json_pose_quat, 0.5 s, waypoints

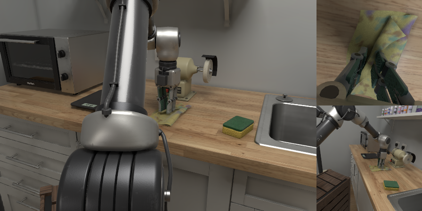R 563 475 937, -1 0 -100, 62 -78 -1, 20. Camera 214 -370 1289, 33 88 -36, 94 -35 0
{"arm": {"position": [0.563, 0.475, 0.937], "rotation": [0.002, -0.944, -0.330, 0.003], "gripper": 0.020}}

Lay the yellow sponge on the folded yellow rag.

{"arm": {"position": [0.557, 0.523, 0.952], "rotation": [0.001, -0.943, -0.333, 0.003], "gripper": 0.026}}
